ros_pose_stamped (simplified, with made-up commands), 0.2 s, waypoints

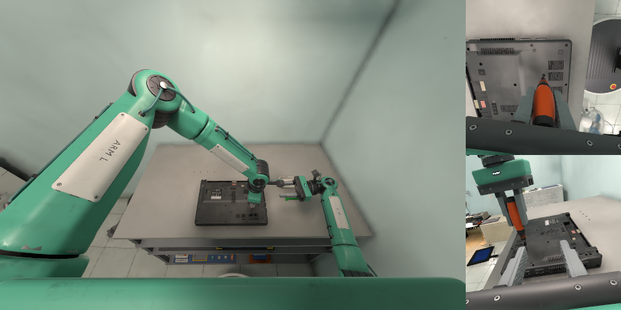R 526 -229 118, -1 99 -12, 100 1 0, 50. L 463 -90 126, 0 0 -100, -98 19 0, 26. Base. Head 0 46. Camera 136 -2 760, 69 0 -72, 0 -100 0
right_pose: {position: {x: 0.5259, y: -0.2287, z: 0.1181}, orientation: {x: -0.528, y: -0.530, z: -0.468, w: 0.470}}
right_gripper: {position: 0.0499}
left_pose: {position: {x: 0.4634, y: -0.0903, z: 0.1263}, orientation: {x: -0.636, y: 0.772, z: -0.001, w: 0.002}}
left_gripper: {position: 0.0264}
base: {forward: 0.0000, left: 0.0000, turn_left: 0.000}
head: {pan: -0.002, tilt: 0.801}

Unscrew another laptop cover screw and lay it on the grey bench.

right_pose: {position: {x: 0.5256, y: -0.2289, z: 0.1183}, orientation: {x: -0.528, y: -0.531, z: -0.468, w: 0.470}}
left_pose: {position: {x: 0.4636, y: -0.0902, z: 0.1366}, orientation: {x: -0.636, y: 0.772, z: -0.001, w: 0.002}}
left_gripper: {position: 0.0000}
base: {forward: -0.0001, left: -0.0001, turn_left: 0.000}
